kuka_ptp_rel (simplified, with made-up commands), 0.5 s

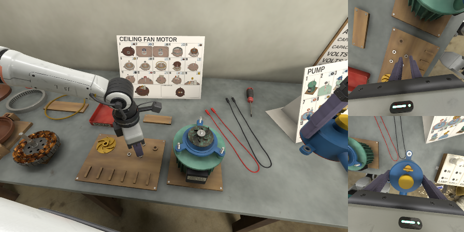R joints 100 56 -84 102 -81 102 -141, 451 -286 261, 0 0 -100, 15 -99 0, 108. L joints 101 48 -123 116 -95 65 16, 393 220 61, 0 0 -100, -78 -62 0, 23. Torso joints 373. Base. Head 15 48. Camera 147 20 561, 65 18 -74, 26 -97 0

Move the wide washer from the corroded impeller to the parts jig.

R: PTP_REL {A1 0.06, A2 -0.05, A3 0.03, A4 -0.12, A5 0.05, A6 0.08, A7 -0.05}
R: GRIP(97.6)
L: PTP_REL {A1 14.63, A2 0.86, A3 8.03, A4 1.54, A5 17.17, A6 13.07, A7 -2.90}
L: GRIP(36.0)
SET_torso({t1 -0.8})
